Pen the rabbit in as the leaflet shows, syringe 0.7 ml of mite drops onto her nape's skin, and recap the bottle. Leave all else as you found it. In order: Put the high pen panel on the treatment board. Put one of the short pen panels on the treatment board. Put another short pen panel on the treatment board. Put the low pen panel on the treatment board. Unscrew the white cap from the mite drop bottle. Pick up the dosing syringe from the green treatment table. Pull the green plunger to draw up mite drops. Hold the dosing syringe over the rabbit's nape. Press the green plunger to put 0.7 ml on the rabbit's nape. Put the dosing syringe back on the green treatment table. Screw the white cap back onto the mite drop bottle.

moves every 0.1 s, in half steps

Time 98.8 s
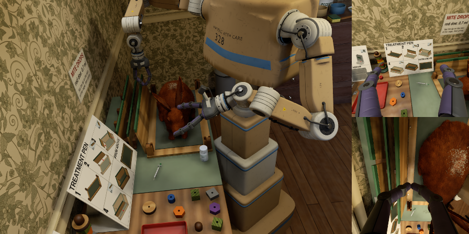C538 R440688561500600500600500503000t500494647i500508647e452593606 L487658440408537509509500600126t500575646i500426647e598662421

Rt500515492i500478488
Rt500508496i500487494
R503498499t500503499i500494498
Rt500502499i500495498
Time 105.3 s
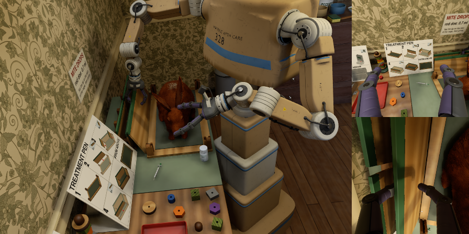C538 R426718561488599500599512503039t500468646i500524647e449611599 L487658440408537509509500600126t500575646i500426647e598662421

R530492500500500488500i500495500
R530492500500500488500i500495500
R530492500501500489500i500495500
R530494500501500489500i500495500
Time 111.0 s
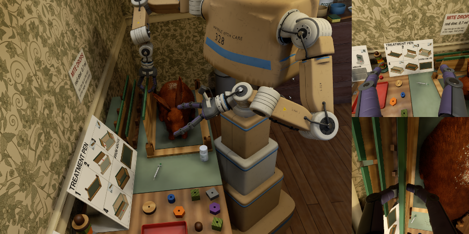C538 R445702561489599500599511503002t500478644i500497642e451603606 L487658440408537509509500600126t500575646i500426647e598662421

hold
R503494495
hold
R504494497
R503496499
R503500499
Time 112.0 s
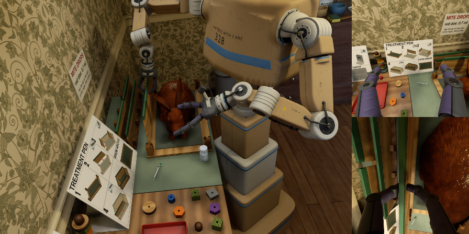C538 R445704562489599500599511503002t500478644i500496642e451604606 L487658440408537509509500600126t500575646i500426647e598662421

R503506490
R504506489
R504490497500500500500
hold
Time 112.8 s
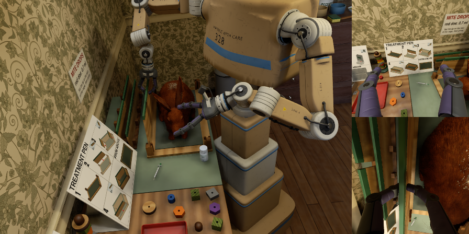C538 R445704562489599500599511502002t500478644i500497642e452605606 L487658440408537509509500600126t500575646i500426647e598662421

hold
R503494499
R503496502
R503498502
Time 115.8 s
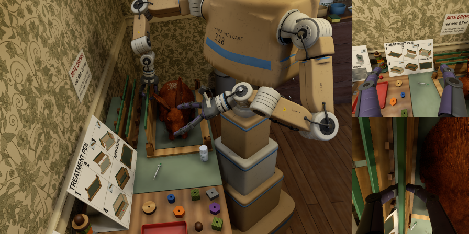C538 R445713561489599500599511503004t500476645i500497642e451610603 L487658440408537509509500600126t500575646i500426647e598662421

Rt500497500i500504500
R502498501t500493500i500513501
Rt500487501i500530503
Rt500490501i500526504
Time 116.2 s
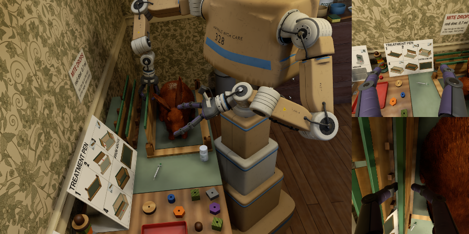C538 R445713561489599500599511502033t500466645i500515645e451610603 L487658440408537509509500600126t500575646i500426647e598662421

Rt500498501
Rt500505500
Rt500508500
Rt500506500
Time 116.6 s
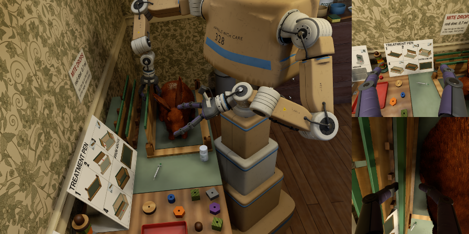C538 R445713561489599500599511502040t500470646i500526646e451610603 L487658440408537509509500600126t500575646i500426647e598662421

R500496500
R500484500
R500456500
R496430503
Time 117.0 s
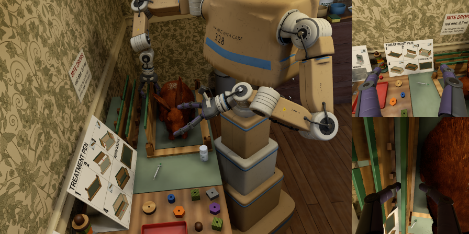C538 R444708561489599500599511503038t500472646i500527646e451608604 L487658440408537509509500600126t500575646i500426647e598662421

R489414512
R475426529498500499500
R453460552496500495500
R435492572494500494500
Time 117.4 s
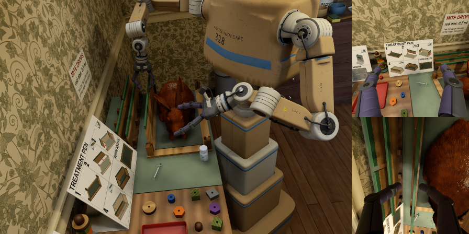C538 R437697568491600498600509502038t500472646i500527646e455602614 L487658440408537509509500600126t500575646i500426647e598662421

R429508579492500493500
R429510582492500493500
R431510579494500494500
R430510580493500496500
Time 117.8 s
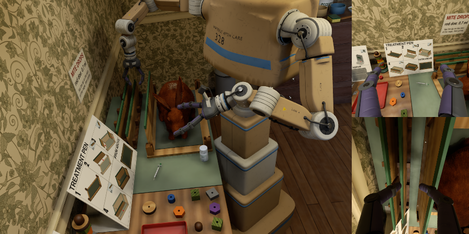C538 R422699584496600492600504502038t500472646i500527646e460604622 L487658440408537509509500600126t500575646i500426647e598662421

R430510580493498496500e491500488
R430510580495498497500
R428512577495500497500
R443524566495500497500
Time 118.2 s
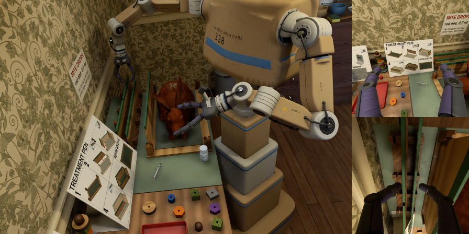C538 R407703600501599487600500503038t500472646i500527646e457605616 L487658440408537509509500600126t500575646i500426647e598662421

R466542541
R488548518
R500530504
hold
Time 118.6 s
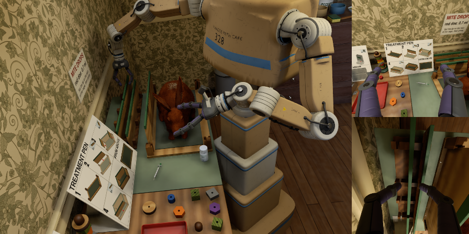C538 R404710604501599486600500503038t500472646i500527646e453612609 L487658440408537509509500600126t500575646i500426647e598662421

hold
hold
R503498499
hold
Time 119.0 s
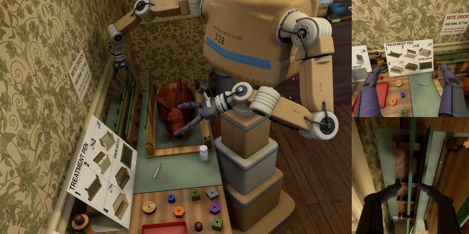C538 R404711604500599486600500503038t500472646i500527646e453612609 L487658440408537509509500600126t500575646i500426647e598662421

hold
hold
R504514497t500505500i500496500
R504534497
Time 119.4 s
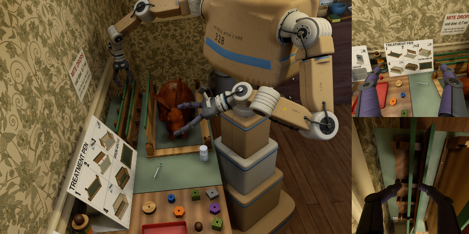C538 R404713604500599486600500503034t500475646i500525646e453613608 L487658440408537509509500600126t500575646i500426647e598662421

R504544497t500505500i500496500
R503540499t500505500i500496500
R503524499t500505500i500496500
Rt500505500i500496500
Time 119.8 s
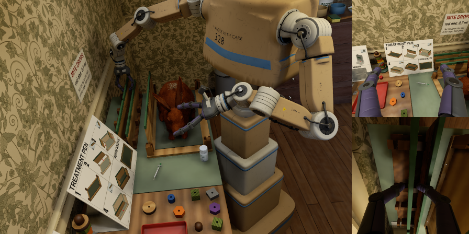C538 R404720604501599486600500503023t500481646i500520646e453620604 L487658440408537509509500600126t500575646i500426647e598662421

Rt500505500i500496500
Rt500505500i500496500
Rt500505500i500496500
Rt500505500i500496500
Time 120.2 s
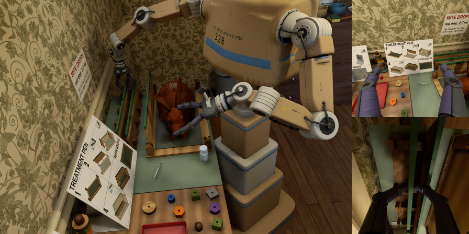C538 R404720604500599486600500503012t500487646i500516646e453620604 L487658440408537509509500600126t500575646i500426647e598662421

Rt500505500i500496500
Rt500505500i500496500
Rt500505500i500496500
Rt500504498i500494497
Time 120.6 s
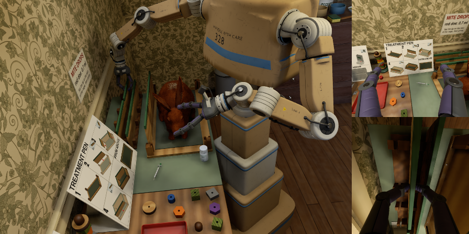C538 R404720604500599486600500503006t500492647i500514647e453620604 L487658440408537509509500600126t500575646i500426647e598662421

Rt500512494i500480491
Rt500519488i500469482
Rt500521487i500468481
R503490499t500522487i500468481
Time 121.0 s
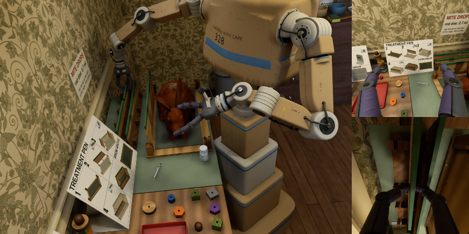C538 R404721604500599486600500503003t500493645i500512646e453620604 L487658440408537509509500600126t500575646i500426647e598662421

R503462499t500521488
R504428500
R504400500
R504386500500502500500
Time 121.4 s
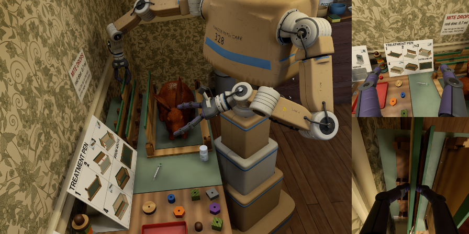C538 R403706604500599486600501503003t500493645i500512646e453611609 L487658440408537509509500600126t500575646i500426647e598662421

R507380504498504499500
R511390513498510499500
R518422533499522502500
R525458550500536504500
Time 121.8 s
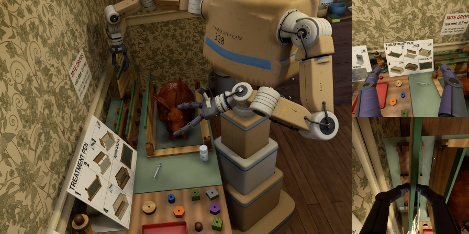C538 R405688608497599486600502492003t500493645i500512646e458601619 L487658440408537509509500600126t500575646i500426647e598662421

R529482567499546506500
R532488575499552506500
R532492579498554508500
R532492577498554508500
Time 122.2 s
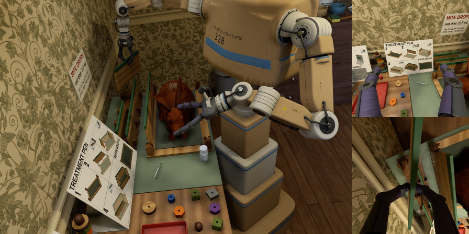C538 R410687624487598488590507457002t500493645i500512646e470603633 L487658440408537509509500600126t500575646i500426647e598662421

R539492574498556508500
R546492565499554506500
R562492553499554506500
R581492540498554503500e592516544
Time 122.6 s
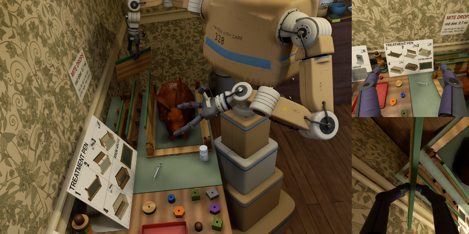C538 R420686637478597493566510426002t500493645i500512646e485609643 L487658440408537509509500600126t500575646i500426647e598662421

R598492522498552503500e600498542
R611492507497550501500e604482535
R617492499497548501500e606474527
R617492496496546500500e595466518
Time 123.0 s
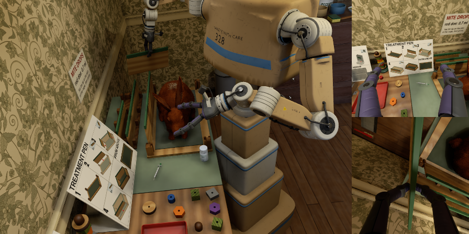C538 R442685639475597501536510407002t500493645i500512646e507607651 L487658440408537509509500600126t500575646i500426647e598662420

R611498493496544500500e590460507
R604504489495540497500e579466502
R595518482494532494500
R577532476492524493500
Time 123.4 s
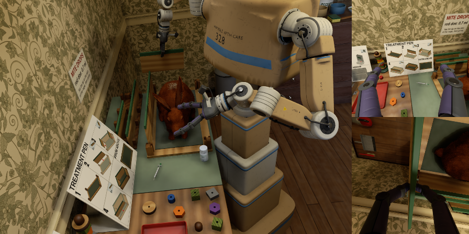C538 R462688637478597504511507401002t500493645i500512646e524601652 L487658440408537509509500600126t500575646i500426647e598662421

R561544472491516491500
R551550469492510489500
R544548470494506490500
R539544471493506492500
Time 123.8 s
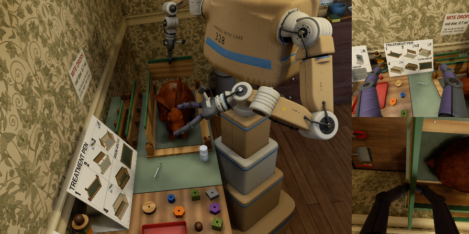C538 R472698631484599501503502400003t500493645i500512646e526604651 L487658440408537509509500600126t500575646i500426647e598662421

R527526481
hold
hold
hold
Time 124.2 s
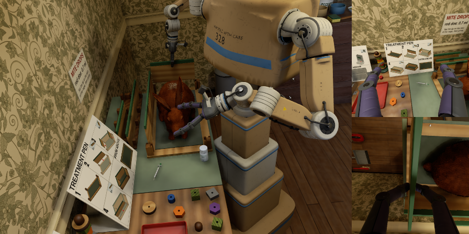C538 R474701629486599500502500400002t500493645i500512646e527606651 L487658440408537509509500600126t500575646i500426647e598662421

hold
R503498502498498499500
R503502504496498500500
R503506504495498502500e511512497
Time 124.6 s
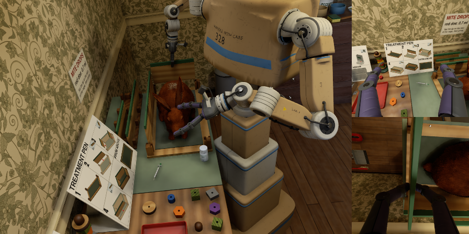C538 R474702630486599498503498400002t500493645i500512646e527606651 L487658440408537509509500600126t500575646i500426647e598662421

R503508504495500502500e513514498
R502508501497500501500
R503508499
R503506499
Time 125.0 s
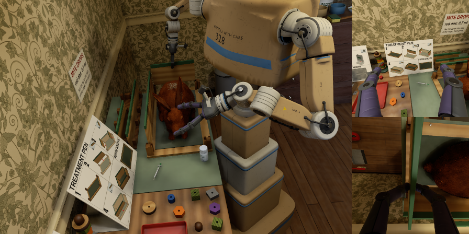C538 R474704630486599496504496400002t500493645i500512646e528609651 L487658440408537509509500600126t500575646i500426647e598662421

R503508499
R503508499
R503508499
R503506499
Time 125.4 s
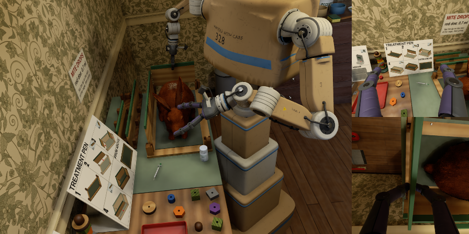C538 R474707630486599496503496400002t500493645i500512646e528610651 L487658440408537509509500600126t500575646i500426647e598662421

R502506501
R502508501
R503508499
R503508499
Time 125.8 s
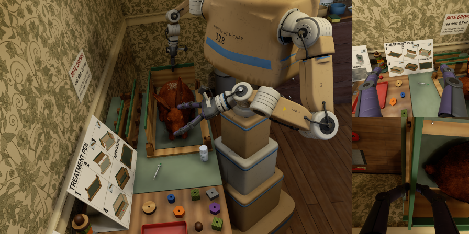C538 R474709630486599496504496400002t500493645i500512646e527611651 L487658440408537509509500600126t500575646i500426647e598662421

R503508499
R503508499
R503506499
R503508499
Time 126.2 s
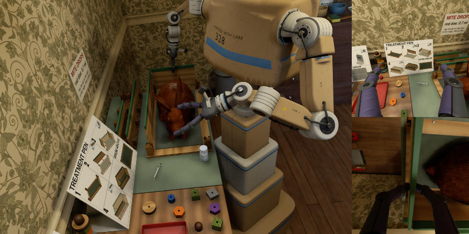C538 R474711630486599496504496400002t500493645i500512646e527613651 L487658440408537509509500600126t500575646i500426647e598662421

R503508499
R503508499
R504506500
R503506499
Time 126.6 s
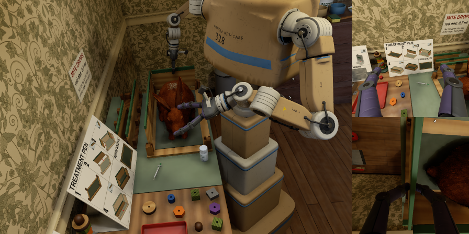C538 R474714630486599496504496400003t500493645i500512646e526614650 L487658440408537509509500600126t500575646i500426647e598662421

R503508499
R503508499e504514497
R503508499
R503508499
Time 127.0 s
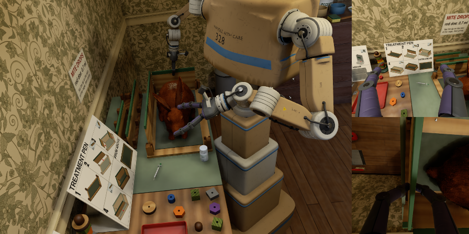C538 R474716630486599496504496400003t500493645i500512646e527616650 L487658440408537509509500600126t500575646i500426647e598662421

R503508499
R503508499
R503506499
R503506499
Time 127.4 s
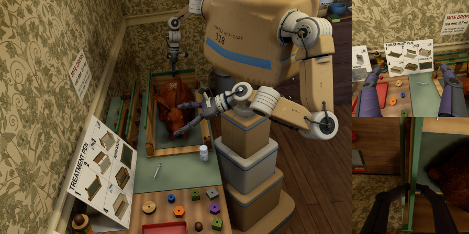C538 R474719630486599496504496400003t500493645i500512646e526618650 L487658440408537509509500600126t500575646i500426647e598662421

R503508499
R502508501
R503508499
R503496499t500520489i500467481
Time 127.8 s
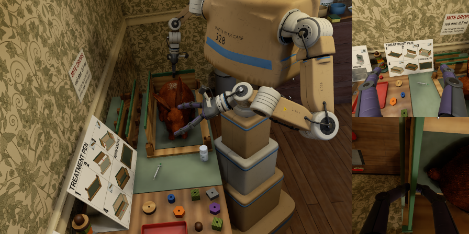C538 R474720630485599496504496400002t500493645i500512645e526619650 L487658440408537509509500600126t500575646i500426647e597662421

hold
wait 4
Rt500511495i500482492
Rt500501500i500499500
Rt500498500i500502500
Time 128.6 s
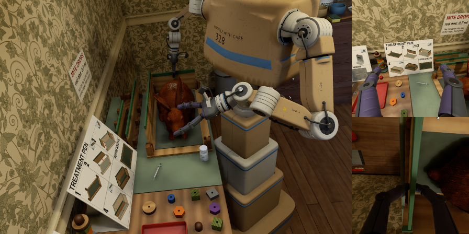C538 R474719630486599496504496400004t500492646i500513646e526618650 L487658440408537509509500600126t500575646i500426647e597662421

Rt500496500i500504500
Rt500489500i500508500
Rt500488500i500508500
Rt500492500i500504500
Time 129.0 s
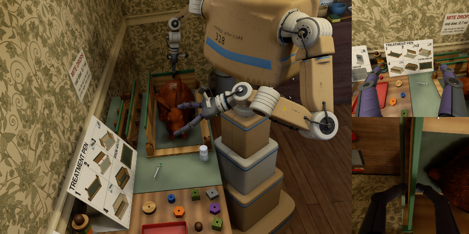C538 R474719630486599496504496400021t500482646i500520646e526618650 L487658440408537509509500600126t500575646i500426647e597662421

hold
Ri500499500
R503496499
R503478499
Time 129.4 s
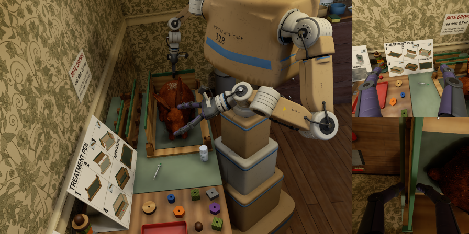C538 R474719630486599496504496400025t500479646i500520646e526618650 L487658440408537509509500600126t500575646i500426647e597662421

R503448499
R495422497500498500500
R483412490500494500500e487452507
R458420481502486501500e460464505
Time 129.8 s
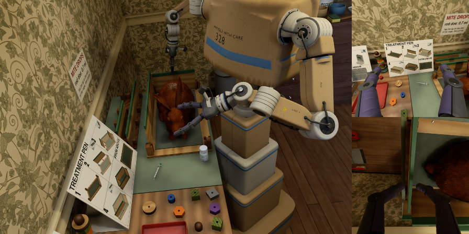C538 R473706629486599496505497400024t500479646i500520646e526610651 L487658440408537509509500600126t500575646i500426647e598662421

R428444469503478499500e420482504
R410466457504470497500
R403474448505464498500
R412480444505458498500
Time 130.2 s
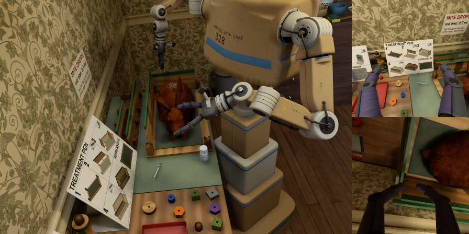C538 R456698622487599496524499403024t500479646i500520646e506607650 L487658440408537509509500600126t500575646i500426647e598662421

R423484437505452498500
R437488433505448498500
R447492431505446498500
R451496432504446497500
